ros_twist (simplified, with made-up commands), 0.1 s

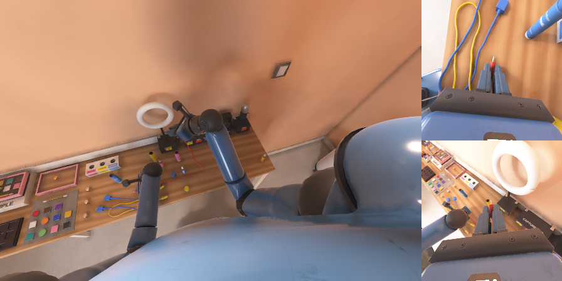R 511 16 1117, 48 60 -64, 78 -62 0, 10. L 426 261 818, 3 55 -83, 100 -6 0, 11. Base. Camera 96 -21 1656, 51 -16 -85, -30 -95 0

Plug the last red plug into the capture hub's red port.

right_twist: {linear: {x: -0.016, y: -0.088, z: 0.027}, angular: {x: 0.00, y: 0.00, z: 0.00}}
right_gripper: {position: 0.000}
left_twist: {linear: {x: 0.001, y: 0.001, z: 0.027}, angular: {x: 0.00, y: 0.00, z: 0.00}}
left_gripper: {position: 0.000}
cmd_vel: {linear: {x: 0.000, y: 0.000}, angular: {z: 0.00}}
